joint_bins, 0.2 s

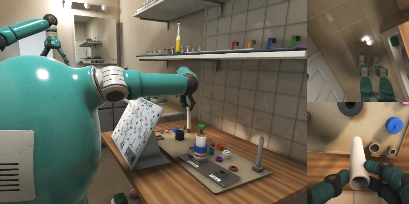R joints 56 78 -34 70 69 -91 -33, 508 -599 185, 14 -24 -96, 83 55 -2, 15, tips 0 -17 144, 12 15 146, -12 14 146. L joints 116 56 -66 71 -72 115 -43, 492 193 442, 0 0 -100, 0 -100 0, 126, tips 0 75 145, 12 -74 147, -12 -74 147. Torso joints 481. Base. Camera -646 -381 463, 98 0 -21, 0 -100 1

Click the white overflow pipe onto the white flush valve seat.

101 152 141 170 142 122 184 0 128 128 128 128 128 128 128 128 128 128 128 128 128 128 128 128 255 128 128 128 128 128 128 128 128 128 128 128 128 128
